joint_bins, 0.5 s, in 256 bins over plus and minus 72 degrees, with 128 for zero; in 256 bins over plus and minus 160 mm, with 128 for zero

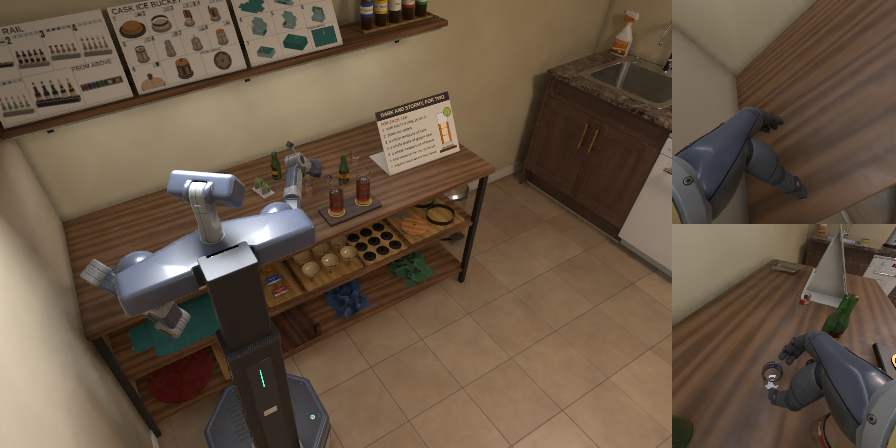R joints 29 60 0 42 -22 -61 74, 671 -587 54, 50 0 -87, 1 -100 0, 48, tips 15 15 124, 23 78 125, 6 78 126, -10 41 65, -21 39 59. L joints -5 21 45 128 13 -115 -35, 379 311 63, 0 -4 -100, -100 4 -1, 96, tips 15 12 123, 21 -106 124, 4 -106 125, -13 -107 122, -28 -104 102. Torso joints 552. Base. Camera -966 129 1328, 66 -34 -67, -48 -88 -3

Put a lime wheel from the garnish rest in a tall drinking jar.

129 127 129 140 130 119 122 128 128 128 128 128 128 128 128 128 128 128 128 128 128 128 128 128 128 128 128 128 128 128 255 128 128 128 128 128 128 128 128 128 128 128 128 128 128 128 128 128 128 128
